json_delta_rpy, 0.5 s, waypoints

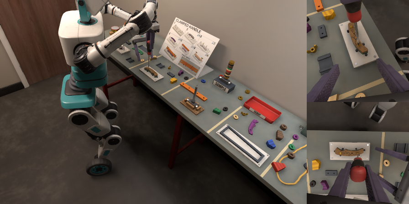R 427 104 208, 0 0 -100, -34 94 0, 33. L 415 177 70, 14 -56 -82, -97 -25 0, 90. Base. Camera 155 -1097 889, 19 69 -70, 98 -21 5

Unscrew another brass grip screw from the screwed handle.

{"right": {"position": {"x": -0.3, "y": -3.5, "z": 0.1}, "rotation": {"roll": -0.1, "pitch": -0.2, "yaw": -63.0}, "grip": 0.00}, "left": {"position": {"x": -0.1, "y": 0.3, "z": 0.0}}}
